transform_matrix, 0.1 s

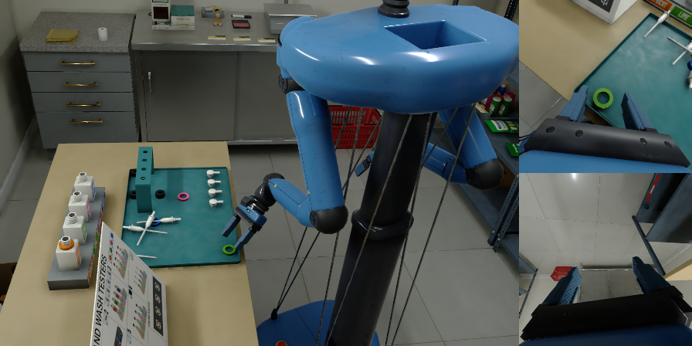R 211 -215 129, 52 0 -85, 0 100 0, 94. L 125 369 50, -14 69 -71, 98 20 0, 62. Base. Camera -945 868 1160, 72 -39 -58, -43 -90 7
right matrix: -0.853 0.001 0.521 0.211 0.000 1.000 -0.003 -0.215 -0.521 -0.003 -0.853 0.129; gripper: 0.094
left matrix: -0.145 0.979 -0.144 0.125 0.695 0.205 0.689 0.369 0.704 0.000 -0.710 0.050; gripper: 0.062
base: 0.000 0.000 0.000

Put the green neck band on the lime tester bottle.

right matrix: -0.853 0.001 0.521 0.211 0.000 1.000 -0.003 -0.215 -0.521 -0.002 -0.853 0.129
left matrix: -0.145 0.979 -0.143 0.123 0.695 0.204 0.689 0.375 0.704 0.000 -0.710 0.036
